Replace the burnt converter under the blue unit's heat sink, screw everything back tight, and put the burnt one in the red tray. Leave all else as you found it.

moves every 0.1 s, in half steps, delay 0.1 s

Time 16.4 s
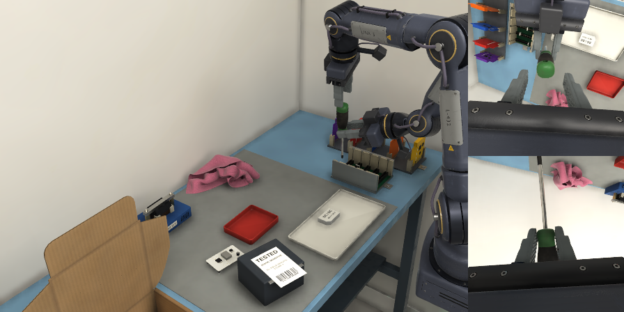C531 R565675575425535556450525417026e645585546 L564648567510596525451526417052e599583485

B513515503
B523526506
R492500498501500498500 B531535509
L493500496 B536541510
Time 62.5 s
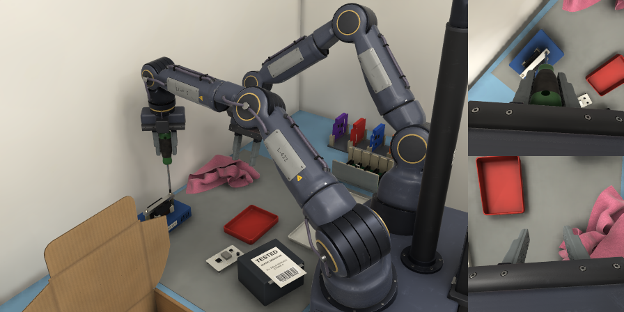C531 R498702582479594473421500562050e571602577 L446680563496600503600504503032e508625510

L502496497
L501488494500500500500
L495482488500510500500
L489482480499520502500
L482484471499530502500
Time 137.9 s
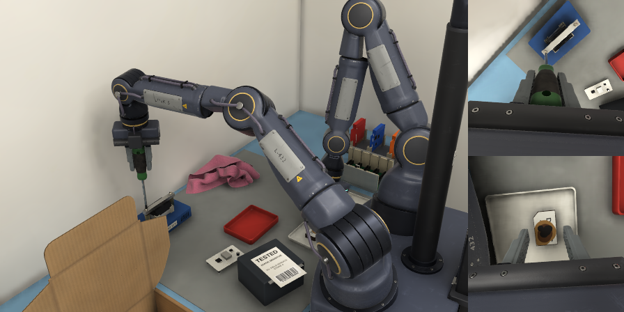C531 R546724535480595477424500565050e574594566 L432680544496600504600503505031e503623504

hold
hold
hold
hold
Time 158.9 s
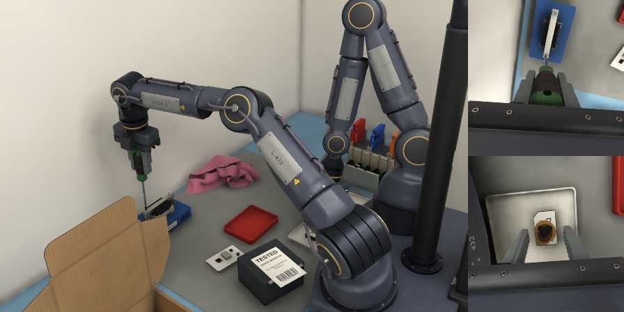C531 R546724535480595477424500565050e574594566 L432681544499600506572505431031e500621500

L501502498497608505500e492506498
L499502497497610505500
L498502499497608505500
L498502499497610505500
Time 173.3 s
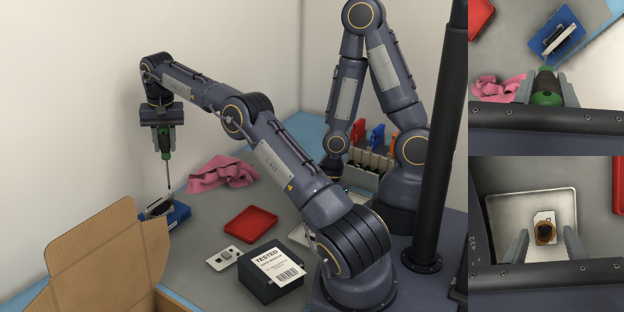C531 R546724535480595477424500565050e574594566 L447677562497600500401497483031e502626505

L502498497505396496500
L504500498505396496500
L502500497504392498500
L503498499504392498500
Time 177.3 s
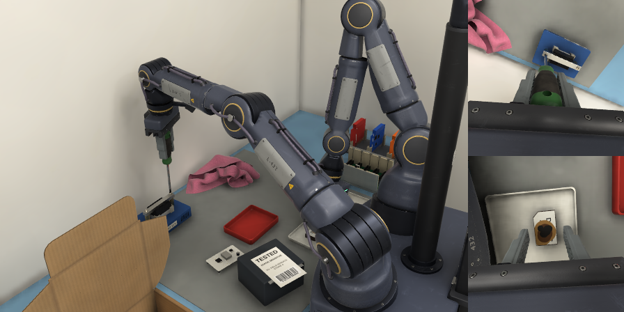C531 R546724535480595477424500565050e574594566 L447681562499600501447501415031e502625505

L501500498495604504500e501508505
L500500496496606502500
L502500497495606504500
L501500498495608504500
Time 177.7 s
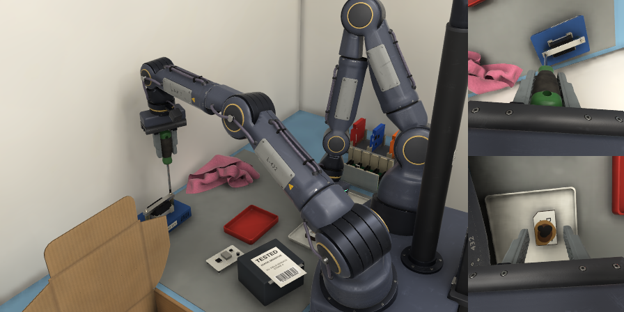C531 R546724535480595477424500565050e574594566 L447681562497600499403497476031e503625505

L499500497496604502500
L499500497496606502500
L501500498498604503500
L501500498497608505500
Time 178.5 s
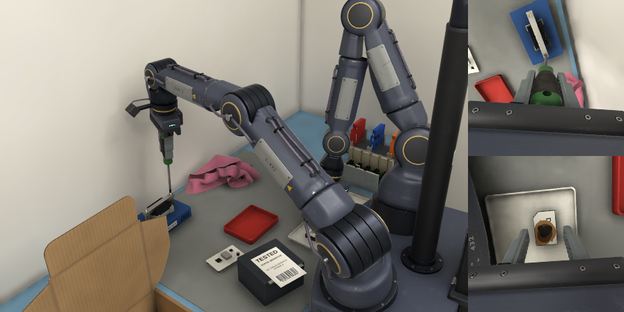C531 R546724535480595477424500565050e574594566 L446681562493600502474496597031e502620502

L501492498499548502500
L501486498500488500500
L501488498503436499500
L504494498504404498500
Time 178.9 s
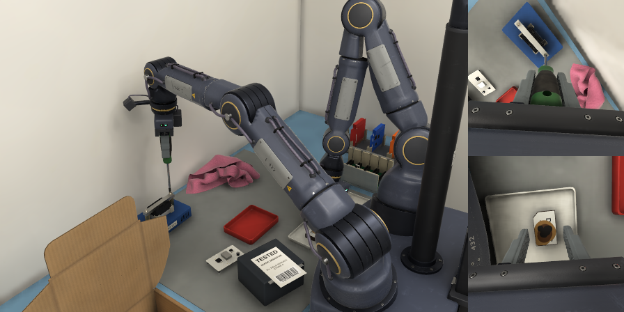C531 R546724535480595477424500565050e574594566 L446680562492600502475496597031e502620502

L504496498505392496500
L502498497505388496500
L502498497505384496500
L503498495505386496500
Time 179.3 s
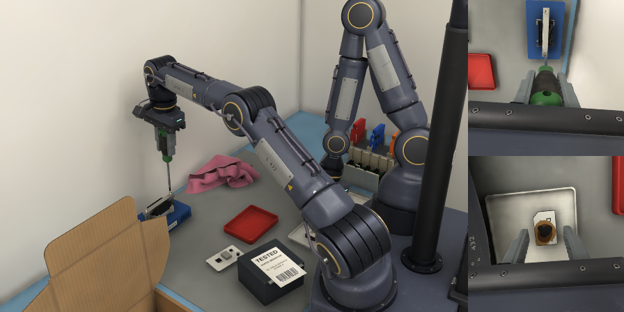C531 R546724535480595477424500565050e574594566 L446679562494600500412495548031e503623504

L502498497504388498500
L504500498505386496500
L504500498505388496500
L502496497505388496500
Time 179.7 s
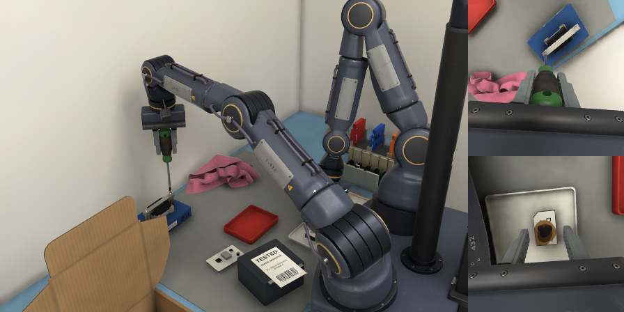C531 R546724535480595477424500565050e574594566 L447679562497600500405497469031e502625505

L502498497505386496500
L504498498505386496500
L504498498504386498500e504504509
L503498499505388496500
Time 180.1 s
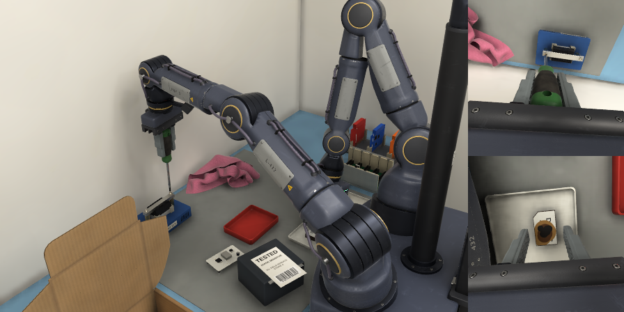C531 R546724535480595477424500565050e574594566 L447679562499600501461501408031e502626505

L503498499505388496500
L501498498505386496500
L501498498504388498500
L501498498504386498500
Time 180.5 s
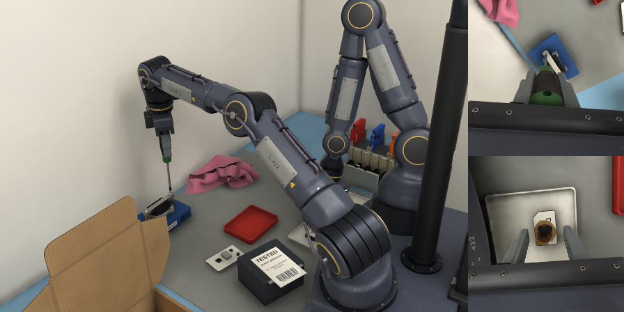C531 R546724535480595477424500565050e574594566 L447679562500600504542504409031e504624506

L501498498505388496500
L501496498505384496500
L501498498504386498500
L501500498504396498500e519498511
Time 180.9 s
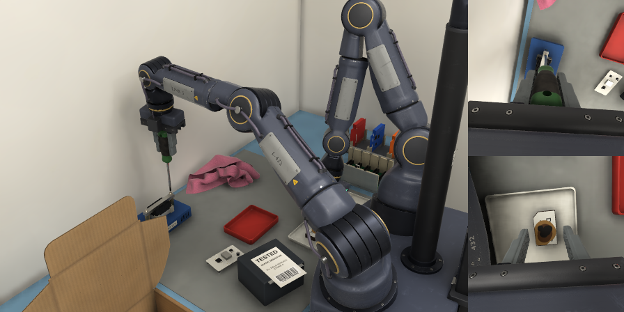C531 R546724535480595477424500565050e574594566 L447679563498600506595504470031e506622506

L501506498503430499500
L502510497503464499500
L502508497500488500500
L502500497500496500500
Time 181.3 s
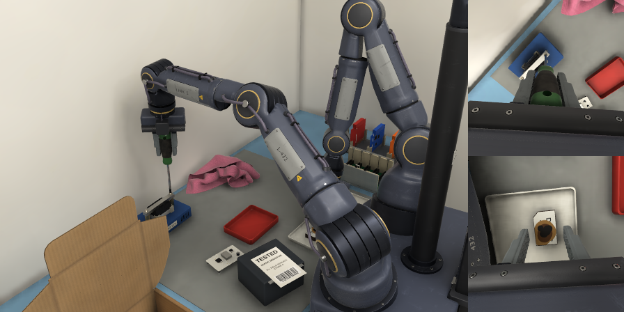C531 R546724535480595477424500565050e574594566 L447681563496600507600504504031e509622508

hold
hold
L502500497497544501500
L502500497496590502500
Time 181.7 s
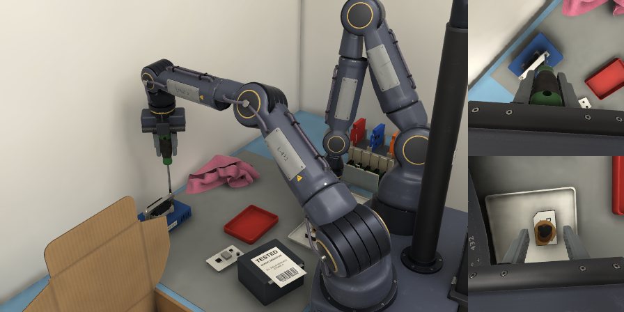C531 R546724535480595477424500565050e574594566 L447681563496600507600504493031e508622508

L502500497496608502500
L502500497496606502500
L502500497495608504500
L502500497495608504500
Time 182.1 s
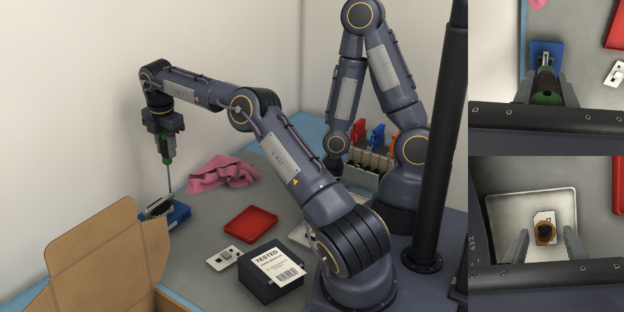C531 R546724535480595477424500565050e574594566 L447681563499600505565505424031e505623506

L502500497496610502500
L502500497496608502500
L502500497495606504500
L502500497495608504500
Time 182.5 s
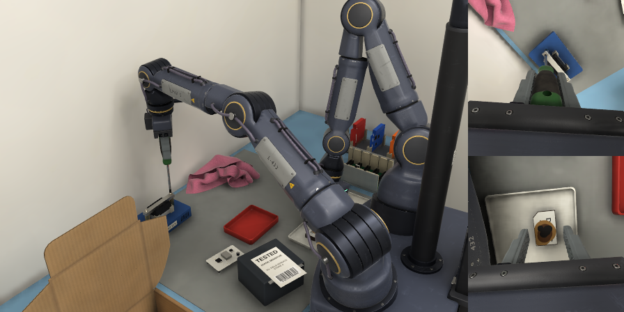C531 R546724535480595477424500565050e574594566 L447681563500600502492502400031e502625505

L500500496496610502500
L500500496496610502500
L500500496498606503500e502504504
L502500497497606505500
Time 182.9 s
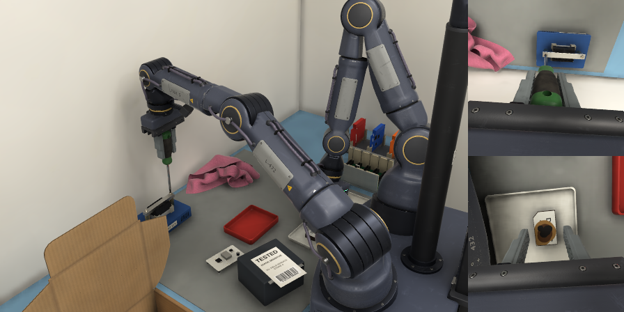C531 R546724535480595477424500565050e574594566 L447681562499600500422499437031e502626505

L501500498495608504500
L501500498495608504500
L499500497496608502500
L501500498497610505500
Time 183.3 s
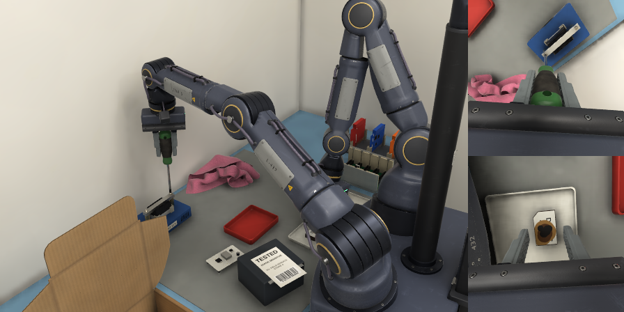C531 R546724535480595477424500565050e574594566 L446681562496600499401496511031e502625505

L501500498495608504500
L501500498496608502500
L499500497496608502500
L501500498496610502500
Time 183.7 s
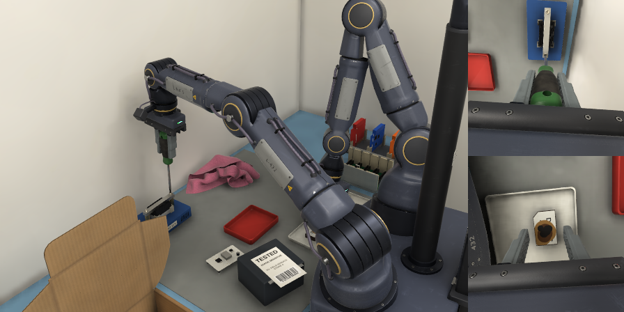C531 R546724535480595477424500565050e574594566 L446681562493600501439495579031e502622503

L501500498496608502500
L501498498496598502500
L501492498499548502500
L502486497500490500500
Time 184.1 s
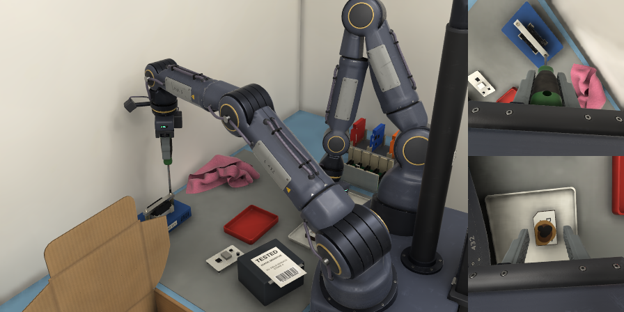C531 R546724535480595477424500565050e574594566 L446681562493600503497497600031e501620500

L502488497504436498500
L504494498504402498500
L502498497504390498500
L502498497505388496500e506516517
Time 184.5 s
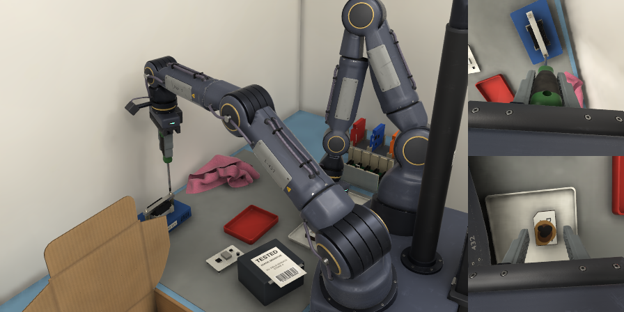C531 R546724535480595477424500565050e574594566 L446680562493600501439495579031e502622502

L502498497505388496500
L504498498504388498500
L504498498504386498500
L504498498505386496500
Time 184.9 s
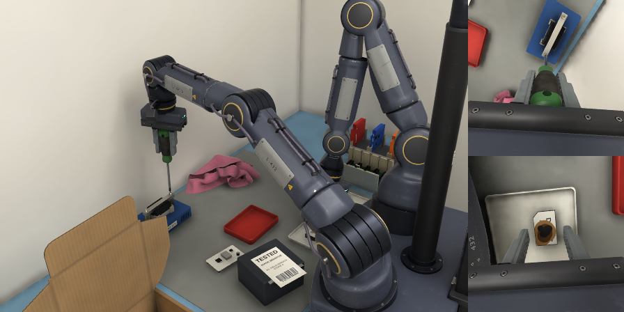C531 R546724535480595477424500565050e574594566 L447679562495600499400496508031e503624505

L502498497505388496500
L502498497505388496500
L504498498505386496500
L504498498504384498500
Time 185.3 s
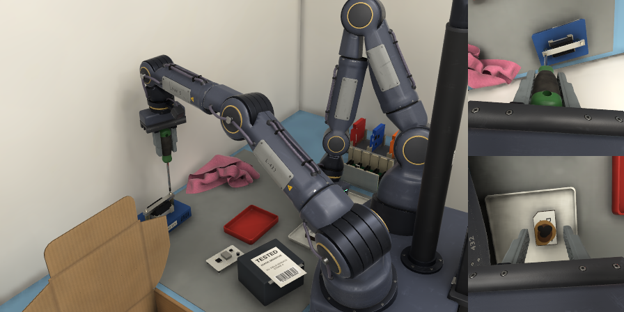C531 R546724535480595477424500565050e574594566 L447679562499600500427499432031e502626505

L503498499504388498500
L503498499505386496500
L501498498505388496500
L501498498504386498500
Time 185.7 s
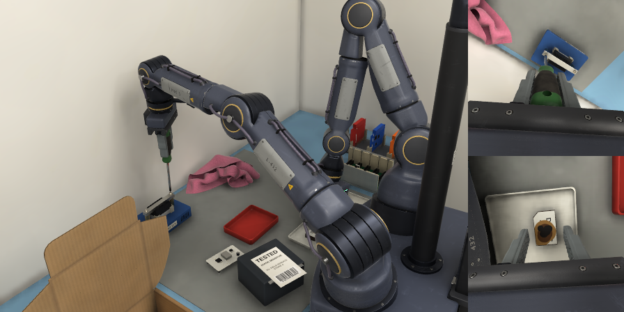C531 R546724535480595477424500565050e574594566 L447679562500600503501503400031e502625505

L503498499504386498500
L503496499506388497500e516490504
L501496498506386497500
L499498497504386498500
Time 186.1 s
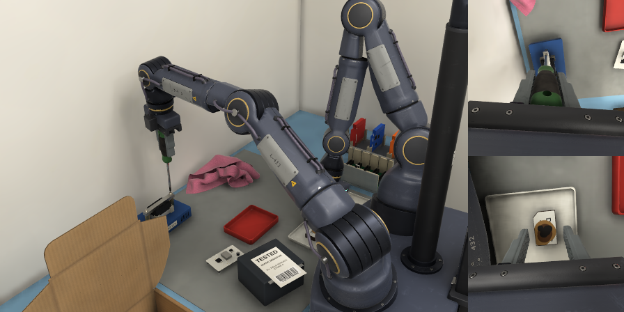C531 R546724535480595477424500565050e574594566 L447679563499600506575505434031e505623506

L499498497504388498500
L502500497504394498500
L504504498504426498500
L501512498501462498500
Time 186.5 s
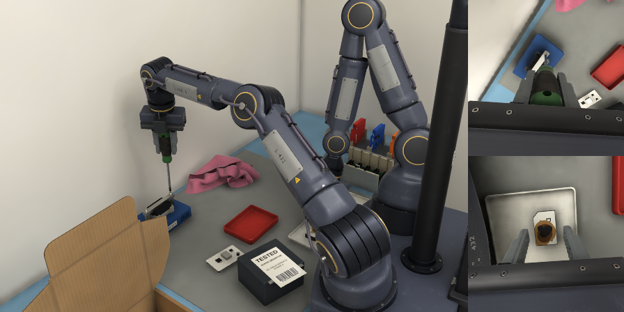C531 R546724535480595477424500565050e574594566 L447680563496600507600504499031e508621507

hold
L501502498500498500500
L502500497
hold
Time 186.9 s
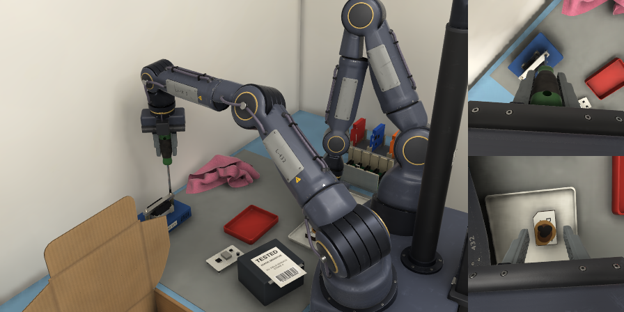C531 R546724535480595477424500565050e574594566 L447681563496600507600503504031e508622507

L502500497500508500500
L502500497499544502500
L502500497496584502500
L502500497496602502500
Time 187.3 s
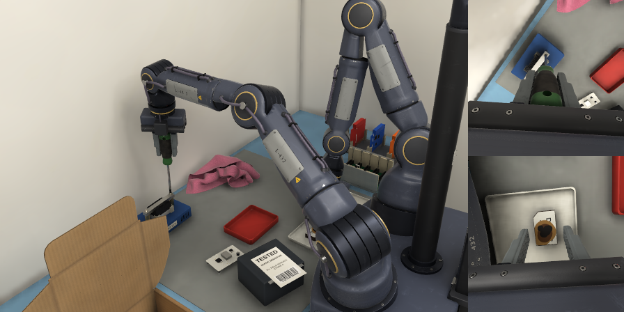C531 R546724535480595477424500565050e574594566 L447681563497600507596505474031e507622506

L502500497496608502500
L502500497495610504500
L502500497495610504500
L502500497495610504500e489516503
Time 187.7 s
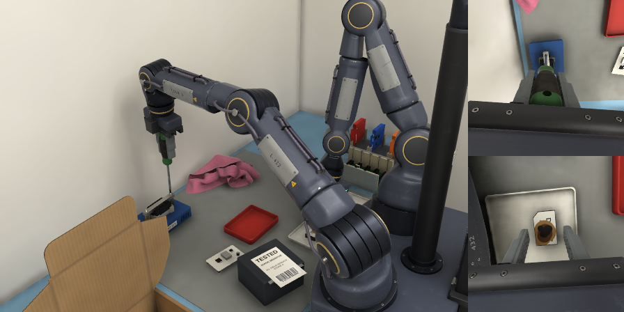C531 R546724535480595477424500565050e574594566 L447681563500600505549504413031e504624505

L502500497495610504500
L500500496496608502500
L500500496496608502500
L500500496498606503500
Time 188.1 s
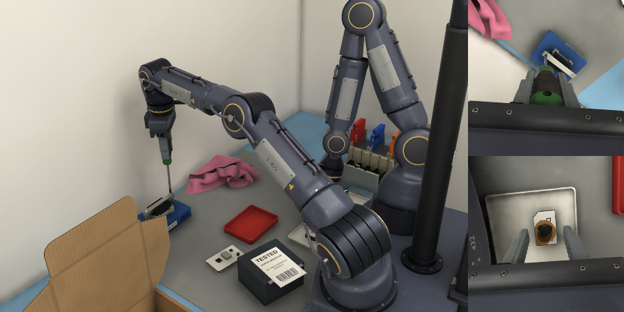C531 R546724535480595477424500565050e574594566 L447681562500600502471502404031e502626505

L502500497497608505500
L501500498495606504500
L501500498495608504500
L499500497495610504500
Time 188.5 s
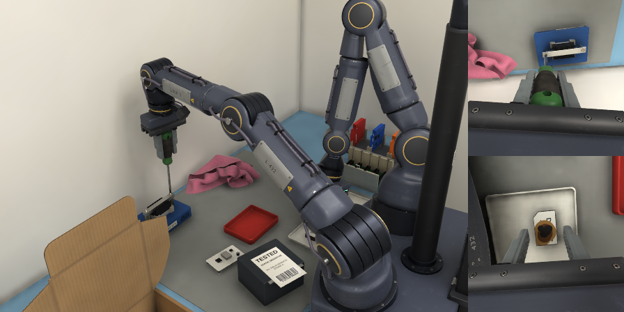C531 R546724535480595477424500565050e574594566 L447681562498600499411498454031e501626505

L499500497498608503500
L499500497498608503500e505490499
L501500498495606504500
L503500499495608504500
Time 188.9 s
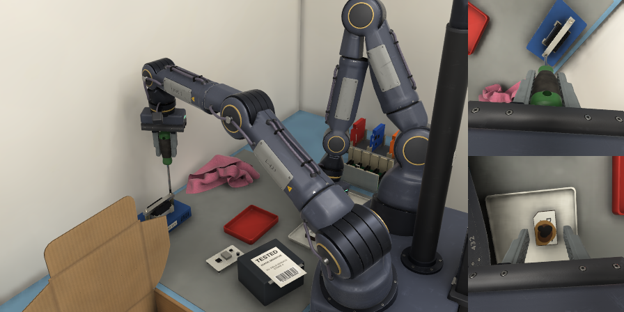C531 R546724535480595477424500565050e574594566 L446681562495600500405495530031e502624504

L501500498495610504500
L501500498496610502500
L501500498496606502500
L501500498496608502500
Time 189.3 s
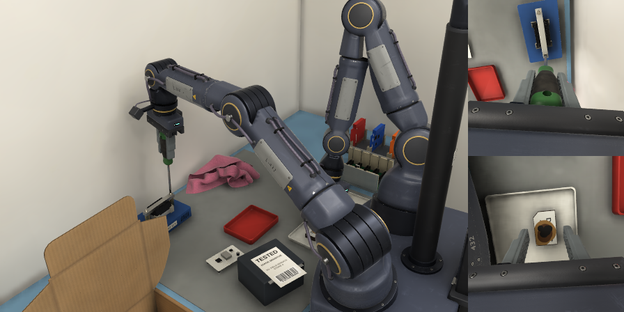C531 R546724535480595477424500565050e574594566 L446681562493600501456495590031e502621502

L501498498496598502500
L501492498499550502500
L502486497501490498500
L502486497504436498500
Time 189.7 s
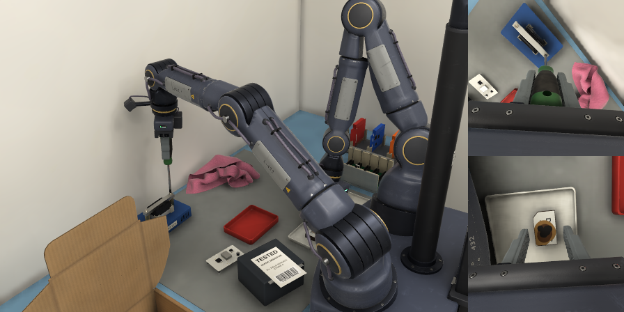C531 R546724535480595477424500565050e574594566 L446680562493600503490496599031e501620500

L502494497504404498500
L502498497504388498500
L504498498505388496500
L504498498505386496500
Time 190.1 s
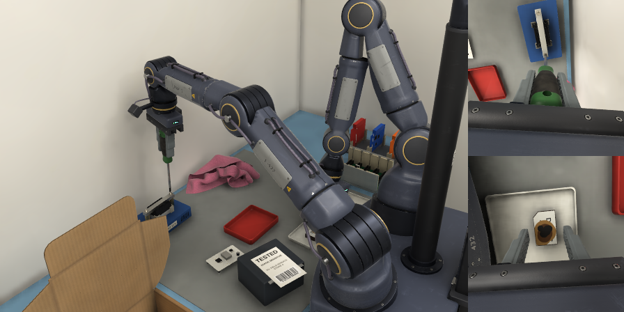C531 R546724535480595477424500565050e574594566 L446680562494600501424495565031e502622502

L504498498505388496500
L502498497504388498500
L502498497504388498500
L502500497505386496500
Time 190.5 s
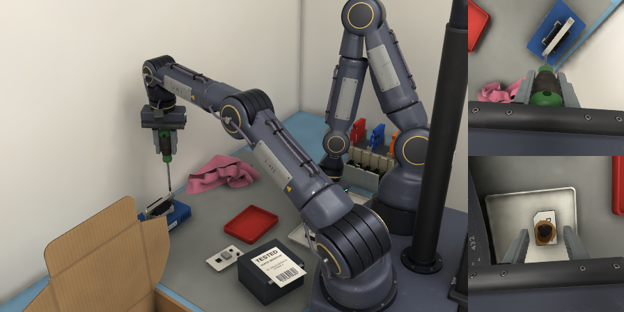C531 R546724535480595477424500565050e574594566 L447680562496600499401496489031e502624504

L504498498505386496500
L502498497505386496500e500512507
L503498499505388496500
L503498499505386496500
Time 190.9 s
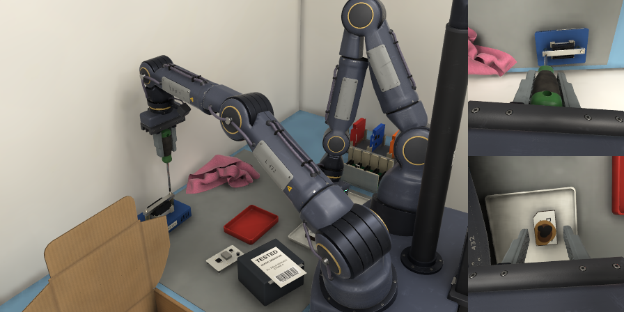C531 R546724535480595477424500565050e574594566 L447680562499600501442500418031e502626505

L503498499505386496500
L502498497505386496500
L501498498504386498500
L503498499504386498500
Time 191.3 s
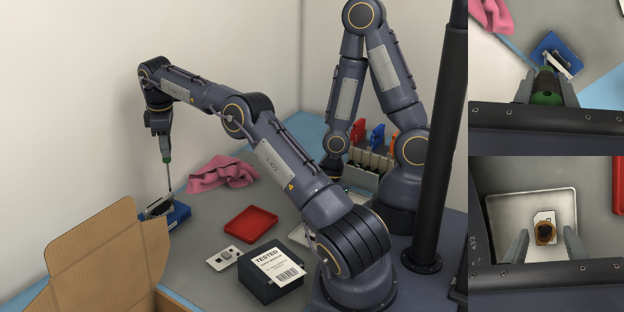C531 R546724535480595477424500565050e574594566 L447680562500600504522503402031e502625505

L503498499504388498500
L501496498505388496500
L499498497505388496500
L499498497504388498500e518496508
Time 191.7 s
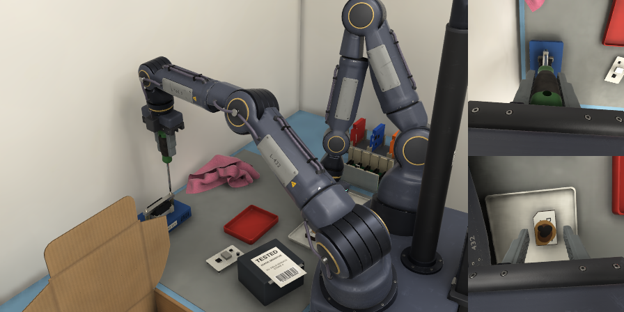C531 R546724535480595477424500565050e574594566 L447680563499600506587504450031e505623505

L501500498504392498500
L503504499503428499500
L502512497503466499500
L502508497500488500500
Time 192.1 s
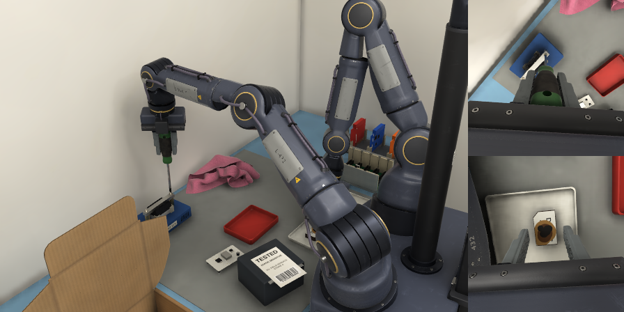C531 R546724535480595477424500565050e574594566 L447681563496600507600503503031e508622507

hold
L501500498500500500500
hold
hold
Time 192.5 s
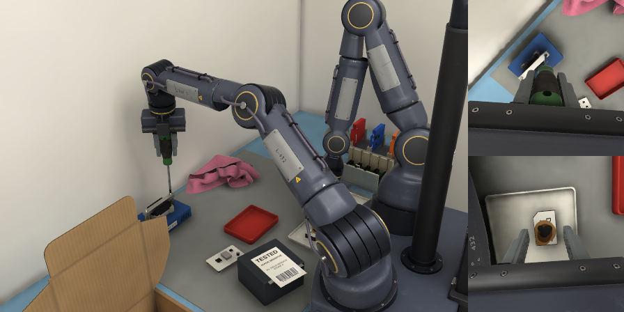C531 R546724535480595477424500565050e574594566 L447681563496600507600503505031e508622507

L502500497499544502500
L502500497496588502500
L502500497496606502500
L502500497496608502500
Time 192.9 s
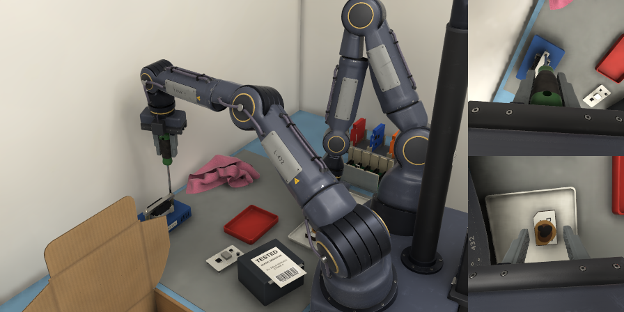C531 R546724535480595477424500565050e574594566 L447681563498600506589504455031e506622506

L502500497496606502500
L502500497495610504500
L502500497495610504500
L502500497496610502500
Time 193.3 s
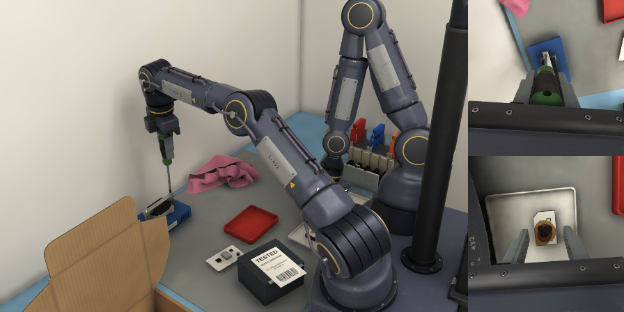C531 R546724535480595477424500565050e574594566 L447681563500600504530504405031e503624505

L500500496496608502500
L502500497498606503500
L502500497497608505500
L502500497495610504500e501506505
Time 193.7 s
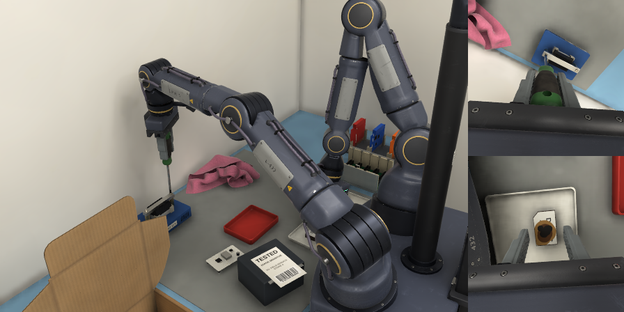C531 R546724535480595477424500565050e574594566 L447681562499600501453501412031e501625505

L499500497496608502500
L499500497496606502500
L502500497497608505500
L502500497497608505500
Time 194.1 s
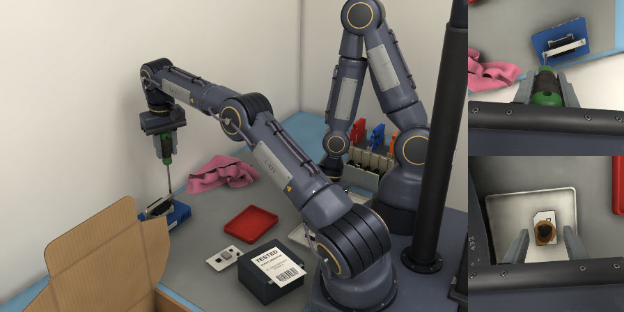C531 R546724535480595477424500565050e574594566 L447681562497600500404497472031e502625505

L501500498495608504500
L498500499496610502500
L499500497496608502500
L501500498496608502500
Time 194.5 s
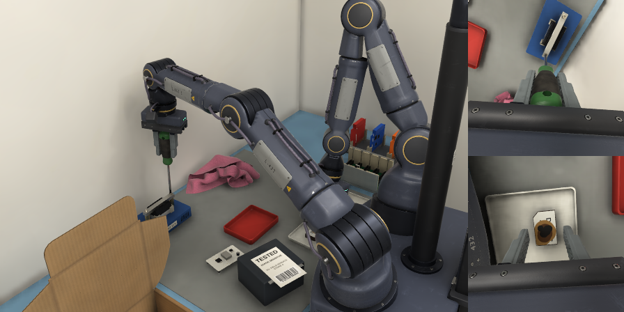C531 R546724535480595477424500565050e574594566 L446681562494600500413495549031e501623503

L501500498495608504500
L501500498496608502500
L501500498498608503500e498492492
L501498498498598503500
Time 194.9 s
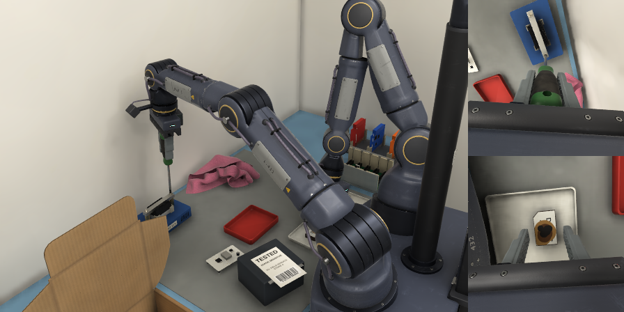C531 R546724535480595477424500565050e574594566 L446681562493600503474496596031e501620501

L503492499499550502500
L501486498500490500500
L502488497503436499500
L504494498504402498500
